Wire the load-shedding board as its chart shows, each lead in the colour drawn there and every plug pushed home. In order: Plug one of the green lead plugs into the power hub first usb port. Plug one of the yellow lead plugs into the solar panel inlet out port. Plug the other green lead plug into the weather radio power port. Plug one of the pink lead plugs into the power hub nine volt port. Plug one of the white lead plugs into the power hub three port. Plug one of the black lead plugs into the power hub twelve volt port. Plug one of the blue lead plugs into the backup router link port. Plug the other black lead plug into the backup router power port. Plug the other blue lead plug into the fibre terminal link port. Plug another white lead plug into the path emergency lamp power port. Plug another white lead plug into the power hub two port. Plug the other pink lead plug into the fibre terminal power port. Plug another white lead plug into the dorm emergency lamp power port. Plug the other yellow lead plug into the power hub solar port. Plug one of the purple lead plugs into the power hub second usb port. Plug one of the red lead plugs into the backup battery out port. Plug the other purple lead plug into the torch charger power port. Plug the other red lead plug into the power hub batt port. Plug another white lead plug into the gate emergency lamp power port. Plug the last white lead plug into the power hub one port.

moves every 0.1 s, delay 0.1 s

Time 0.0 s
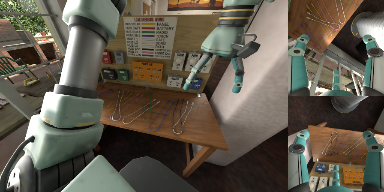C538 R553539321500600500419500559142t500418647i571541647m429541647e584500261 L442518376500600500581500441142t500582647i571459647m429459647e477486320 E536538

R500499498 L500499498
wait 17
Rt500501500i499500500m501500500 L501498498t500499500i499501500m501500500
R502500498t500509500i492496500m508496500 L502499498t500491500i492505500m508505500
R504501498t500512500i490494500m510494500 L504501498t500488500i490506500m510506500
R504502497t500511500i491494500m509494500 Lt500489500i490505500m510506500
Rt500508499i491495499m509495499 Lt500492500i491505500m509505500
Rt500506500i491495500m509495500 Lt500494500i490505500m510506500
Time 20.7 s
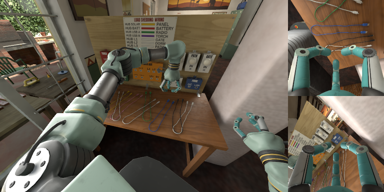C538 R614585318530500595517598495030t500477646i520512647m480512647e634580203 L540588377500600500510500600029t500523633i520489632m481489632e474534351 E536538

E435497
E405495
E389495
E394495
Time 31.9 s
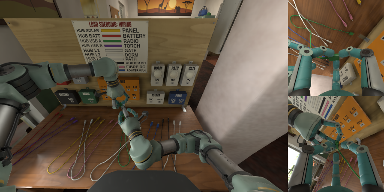C536 R475592343458500591516598508031t500476646i520512647m480512647e565607306 L464596358505600508419499559017t500516630i514495630m484491632e406533310 E500536

L502499499
R502498499
hold
hold
R500499500i499500500m501500500
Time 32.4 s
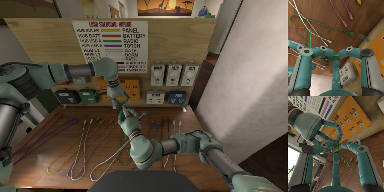C536 R475592343458500591516598508031t500476646i520512647m480512647e566607307 L465596358505600508419499559017t500516630i514495630m484491632e406533310 E500536

R497503504t500504500i495497500m505497500
R492506509500499500500
R489508514t500504500i495497500m505497500
R488506516500498501500t500501500i498499499m502499499
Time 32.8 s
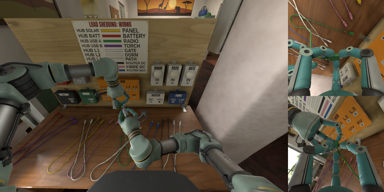C536 R474593344458500591516598508025t500479646i517510647m483510647e565607307 L465596358505600508419499559017t500516630i514495630m484491632e406533310 E500536

R490504515t500504499i493496497m507496497
R492501513t500502500i499500500m501500500
R496499508t500504498i494497497m506497497
Rt500509496i489493494m511494494
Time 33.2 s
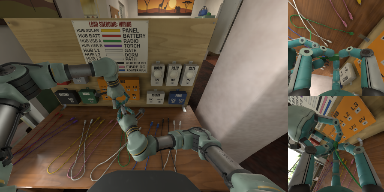C536 R470595350456499590515599508015t500483646i512507645m488507645e564604309 L465596358505600508419499559017t500516630i514495630m484491632e406533310 E500536

Rt500500501i502501501m498501501 Li493497497m509507494
Rt500499502i502501503m498501503
Rt500499503i506504504m498501504 L501498499
Rt500503501 Li494500497m509504495
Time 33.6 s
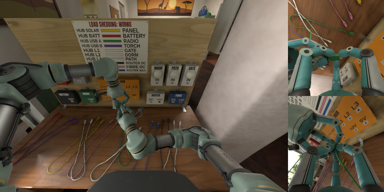C536 R469595351456499590515599508011t500485646i511506646m489506646e564603309 L465596358505600508419499559017t500516630i514495630m483492632e406533310 E500536

Rt500504500
Rt500505497i491495496m507496496
Rt500502500i497498500m501500500
R500499499t500504498i495497497m506497497
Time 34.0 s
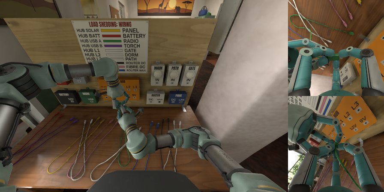C536 R469595351456499590515599508005t500489646i510505645m492504646e564603309 L465596358505600508419499559017t500516630i515495631m484491632e406533310 E500536

R499499501t500509496i492495494m511493493
R498499503i492495495m511493494
R499499503t500510496i491495495m512493493
Rt500511495i489494494m514492492
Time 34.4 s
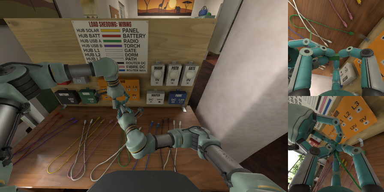C536 R469595351456499590515599508002t500490645i507504644m493504645e563603309 L465596358505600508419499559017t500516630i514496630m484491632e406533310 E500536

Rt500512494i487493492m516491490
Rt500514492i485491490m518489488
Ri484491489m519488487
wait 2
Lt500499500i497499499m505502498
Lt500499500i499500500m501500500
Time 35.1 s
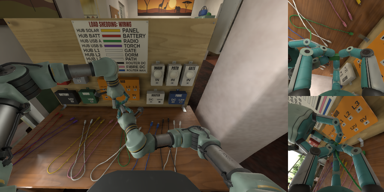C536 R469595352456499590515599508001t500491646i507504644m494504646e563603309 L464596359505600508419499559017t500516630i514496630m483492632e406533310 E500536

Lt500502500i501499500m499499500
Lt500503500i503498500m498498500
Lt500504500i504497500m497498499
Rt500512493i487492491m516490489 Lt500503500i504498500m497498499
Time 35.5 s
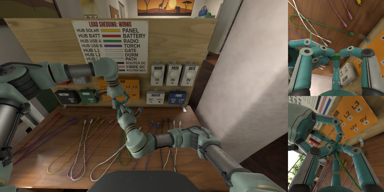C536 R469595352456499590515599508001t500491646i507504644m494504646e563603309 L465596358505600508419499559021t500519631i515496630m482491633e406533310 E500536

Rt500510495i490494494m513492492
Lt500502500i503497501m499499500
Lt500502501i502496502m500499501
Li502495502
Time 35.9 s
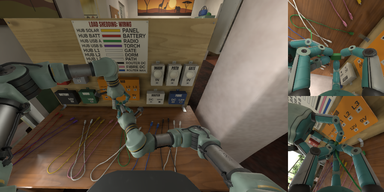C536 R469595352456499590515599508001t500491646i507504645m493504646e563603309 L465596358505600508419499559028t500522631i519493631m479489632e406533310 E500536

Lt500501501
hold
Li500498501
Li500497501
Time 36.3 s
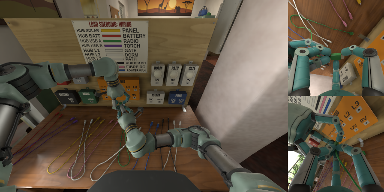C536 R469595352456499590515599508001t500491646i507504645m494505646e563603309 L465596358505600508419499559031t500524632i520489632m479488633e406533310 E500536

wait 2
L498495503
L495489506i501497501
L492477508
L491468505500502500500i501500500
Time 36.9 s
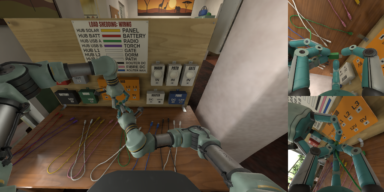C536 R469595352456499590515599508001t500491646i507504645m493505646e563603309 L463593360505600508419500559032t500524632i521487633m479488633e406532310 E500536

L493467498498511502500
L496473491497520504500i500501499
L500484486496526505500
L503494485496526504500
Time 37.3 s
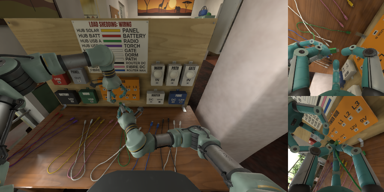C536 R469595352456499590515599508001t500491646i507504645m493505646e563603310 L461584359503600505432499573032t500524632i521488632m479488633e407528309 E500536

L503500486496522504500
L503502489497517503500
L502501493498510502500
hold
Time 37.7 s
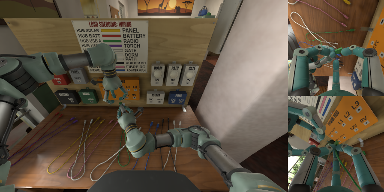C536 R469595352456499590515599508001t500491646i507504645m493505646e563603309 L462584355500600500450500586032t500524632i521488632m479488633e407528309 E500536

L501499498
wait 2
B500502500
B500509500
B500519500
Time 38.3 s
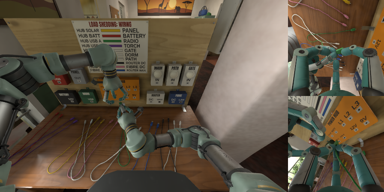C536 R468595352456499590515599508001t500491646i507504645m493505646e562603309 L461584355500600500450500587032t500524632i521488632m479488633e406529310 E500536

B500529500
B500538499
B500546499
B501553499
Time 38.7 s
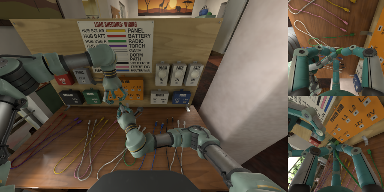C536 R468595352456499590515599508001t500491646i507504645m493505646e559603309 L461584355500600500450500587032t500524632i521488632m479488633e403529309 E500536

B501557499
B500560499
B500562499
B500563499
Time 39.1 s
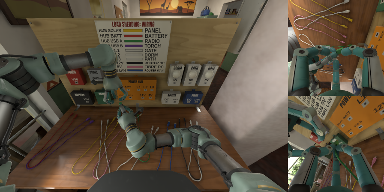C536 R469595352456499590515599508001t500491646i507504645m493505646e563603309 L462584355500600500450500587032t500524632i521488632m479488633e407529309 E500536

B500561499
B500558499
B500553499
B500547499
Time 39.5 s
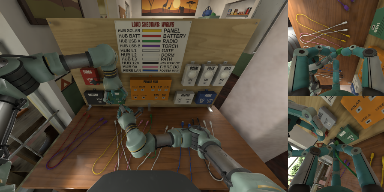C536 R469595352456500590515599508001t500491646i507504645m493505646e562603309 L462584355500600500450500587032t500524632i521488632m479488633e406528310 E500536

B500539500
B500530500
B500520500
B500510500
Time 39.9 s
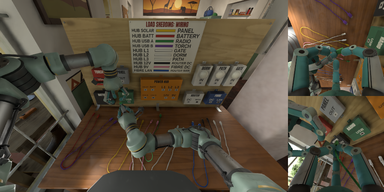C536 R470595352456500590515599508001t500491646i507504645m493505646e565603309 L463584355500600500450500587032t500524632i521488632m479488633e409528310 E500536

hold
hold
hold
hold
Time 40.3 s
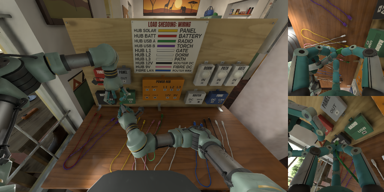C536 R469595352456499590515599508001t500491646i507504645m493505646e564603309 L462584355500600500450500587032t500524632i521488632m479488633e408528310 E500536

hold
hold
hold
hold
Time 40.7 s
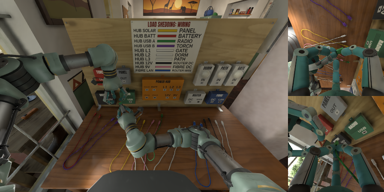C536 R469595352456500590515599508001t500491646i507504645m493505646e563603309 L462584355500600500450500587032t500524632i521488632m479488633e408529310 E500536

R503499500
R508502504500502500500
R515506509500505501500
R526512515500509501500
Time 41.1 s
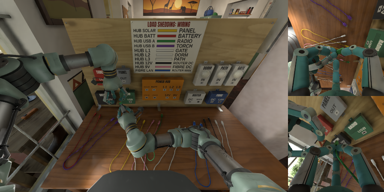C536 R469595353457499590515599508001t500491646i507504645m493505646e564603309 L462584355500600500450500587032t500524632i521488632m479488633e408529310 E500536

R534516521500512502500
R541520525500514502500
R545521528500515502500
R547522529500515502500
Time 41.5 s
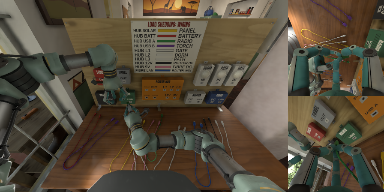C536 R480601360468499595514599506001t500491646i507504645m493505646e568606306 L462584355500600500450500587032t500524632i521488632m479488633e408529310 E500536

R547522530500515502500e516506492
R545522531499515502500e513504494
R541521531500514502500
R533519532500511502500
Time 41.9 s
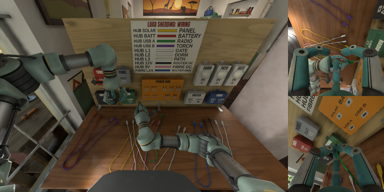C536 R498609372488499599512599503001t500491646i507504645m493505646e575610303 L462584355500600500450500587032t500524632i521488632m479488633e407529310 E500536

R525518532500508501500
R515513529500505501500
R507509524
R502504514
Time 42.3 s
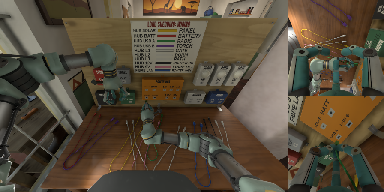C536 R506615382496499600511599502001t500491646i507504645m494505646e575609303 L462584355500600500450500587032t500524632i521488632m479488633e407528309 E500536

hold
R500499501
hold
hold
hold
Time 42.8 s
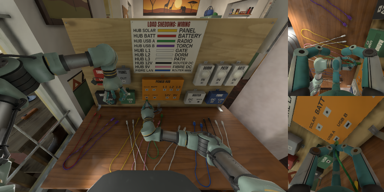C536 R506617386497499600511599502001t500491646i507504645m494505646e574609304 L462584355500600500450500587032t500524632i521488632m479488633e407528309 E500536

hold
hold
hold
R500498498
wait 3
R500499505500501499500
R500500511501501498500
R500499514
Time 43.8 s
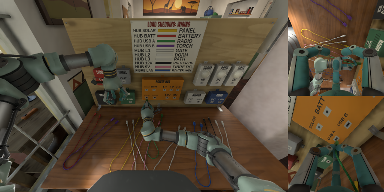C536 R506617387498499600512599502001t500491646i507504645m494505646e573608304 L462584355500600500450500587032t500524632i521488632m479488633e407528310 E500536

R500500512501501498500
R500499509501500499500
R501499507
R501498504
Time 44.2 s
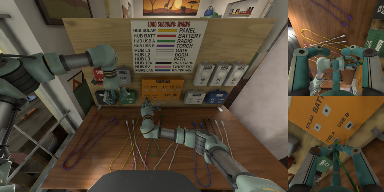C536 R506617391498498600513599503001t500491646i507504645m494505646e571607305 L462584355500600500450500587032t500524632i521488632m479488633e408528309 E500536

hold
Rt500512494i488493492m515490490
Rt500513492i486492490m517489488
Rt500515492i484491489m519488487
hold
R501498502
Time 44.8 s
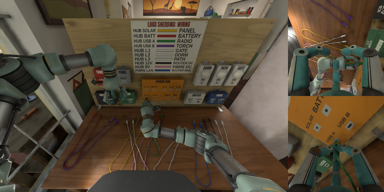C536 R506617392498497600513599503001t500491646i507505644m494505646e571607306 L462584355500600500450500587032t500524632i521488632m479488633e408529310 E500536

R502498504
R502498507
R502498509
R502498510
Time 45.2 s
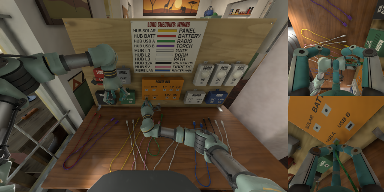C536 R506617393498497600513599503001t500491646i507505644m494505646e571606306 L462584355500600500450500587032t500524632i521488632m479488633e408529310 E500536

R502498511
R503498511
hold
R502498505
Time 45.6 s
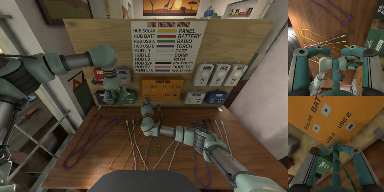C536 R506617395498497600513599503001t500491646i507505644m494505646e570606308 L462584355500600500450500587032t500524632i521488632m479488633e408529311 E500536

R502498501
R502498498e500497502
R501498496
R501498495
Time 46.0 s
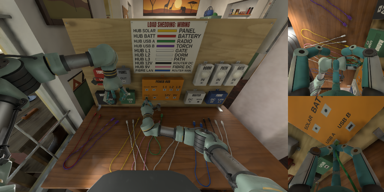C536 R506617394498497600513599503001t500491646i507505644m494505646e570606307 L462584355500600500450500587032t500524632i521488632m479488633e408529310 E500536

hold
Rt500510494i490493493m513491491
Rt500511494i489493493m514491490
Rt500513493i487492491m516490489
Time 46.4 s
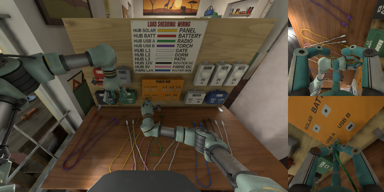C536 R506617393498497600513599503001t500491646i507504645m494505646e571605306 L462584355500600500450500587032t500524632i521488632m479488633e407529309 E500536

Rt500515492i485491490m518489487
Rt500515491i484491489m519488486
R501499498t500508494i491494493m511492491
R501499499t500495499i504501499m497500498
Rt500486501i513507502m486506501
R500497497t500485501i515508502m485508501
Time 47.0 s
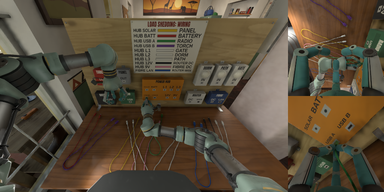C536 R506617393498497600513599503008t500486645i510506644m491505645e571605306 L462584354500600500450500587032t500524632i521488632m479488633e407528309 E500536

R500493490i512507503m487508502
R501488481t500496500i505503501m494504501
R503479470
R507471462500499500500
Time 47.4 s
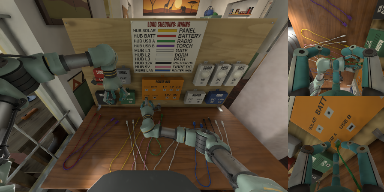C536 R506614388498498600513599503033t500475646i521512647m479512647e573606305 L462584355500600500450500587032t500524632i521488632m479488633e408529309 E500536

R517466459500496500500
R530465459500493499500
R541467462500491498500
R547468464500490498500e569470484
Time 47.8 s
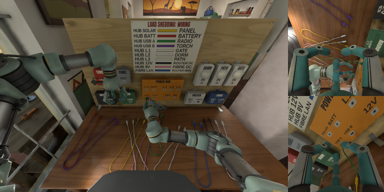C536 R514603375491498600514599503033t500475646i521512647m479512647e588605301 L462584355500600500450500587032t500524632i521488632m479488633e408529310 E500536

R550469466499489498500
R550470467499488498500
R547472468499488498500
R542474471500489499500
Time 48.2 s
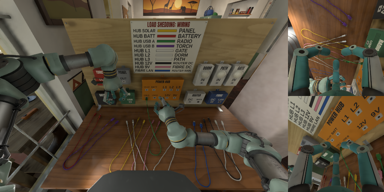C536 R530593363478500597516599504033t500475646i521512647m479512647e612592293 L461584355500600500450500587032t500524632i521488632m479488633e407529310 E500536

R534479476500492499500
R525484483500494499500
R514490490
R506494495
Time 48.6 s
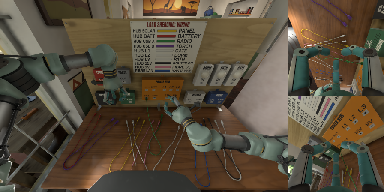C536 R539588357470500595517598505033t500475646i521512647m479512647e624584285 L461584355500600500450500587032t500524632i521488632m479488633e407529310 E500536

hold
hold
hold
L506507502500502500500m501500500
L513516507500504500500t500498499i497502499m504502498
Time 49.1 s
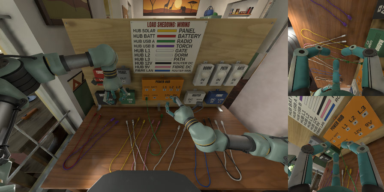C536 R540587357470500595517598505033t500475646i521512647m479512647e626582283 L461585355500600500450500587032t500524632i521488632m479488633e408529310 E500536

L522529513500507500500t500500501i500500501m501500500
L529538517500509500500t500498499i497502498m503502498
L535545520500511500500t500500501i500500501m499499501
L538548521501512500500
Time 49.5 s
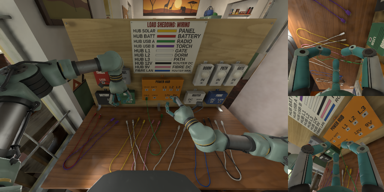C536 R540587357470500595517598505033t500475646i521512647m479512647e626582283 L469595360500600499458500591028t500522632i519489632m482489631e417538316 E500536

L539550522501512500500
L538550522501512500500
L535553520501512499500
L530555517501510499500
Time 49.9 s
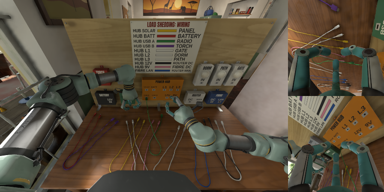C536 R540587357470500595517598505033t500475646i521512647m479512647e626582283 L483612368499600499471501596029t500523633i520488633m481488633e432552322 E500536

L521557511501507499500
L511555506
L503546502
L499534500
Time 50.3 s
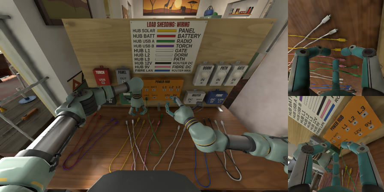C536 R540587357470500595517598505033t500475646i521512647m479512647e625582282 L490632372500600499479501598029t500523633i520488633m481488633e440566322 E500536

L498520499
hold
hold
hold
